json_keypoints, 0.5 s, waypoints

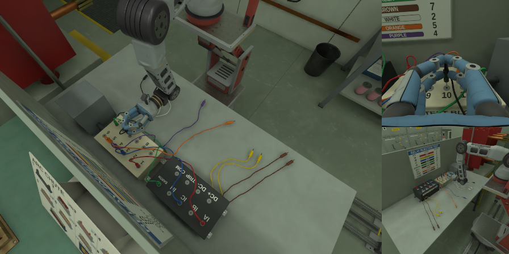R 751 86 132, 100 0 0, 0 -100 -3, 0, tips 18 -6 145, 18 3 146, -18 11 144, -18 -9 144. Base. Camera 862 500 830, -36 -28 -89, -64 77 1
{"arm": {"points": [631.5, 85.8, 132.0, 751.4, 96.1, 132.7, 751.5, 76.2, 132.1], "thumb": [18.2, -5.5, 145.1], "index": [18.4, 3.3, 145.7], "middle": [-18.4, 11.3, 144.5], "ring": [-18.4, -9.4, 144.4]}, "base": [0.0, 0.0, 0.000]}

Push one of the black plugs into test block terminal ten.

{"arm": {"points": [631.1, 86.0, 117.6, 751.1, 96.3, 118.2, 751.1, 76.3, 117.6], "thumb": [18.3, 26.7, 122.1], "index": [18.4, -41.4, 107.1], "middle": [-18.4, -31.4, 113.4], "ring": [-18.4, 33.2, 112.4]}}
